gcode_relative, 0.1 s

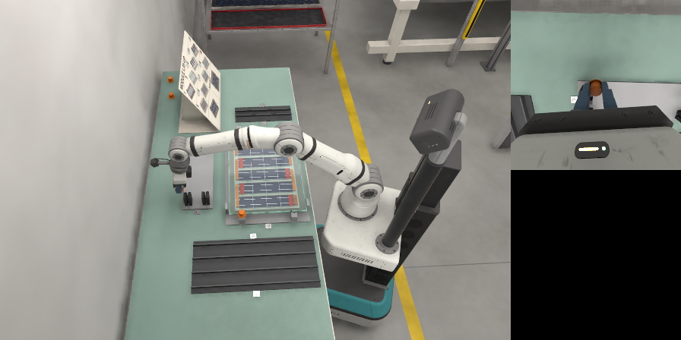R 747 231 84, 15 7 -99, 45 -89 0, 21. Base. Camera 203 972 1322, 18 -58 -79, -95 -30 0

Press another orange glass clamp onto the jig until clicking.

G91 G1 X-24.0 Y-3.1 Z0.1 A-0.1 B0.1 C-0.4 S0.1
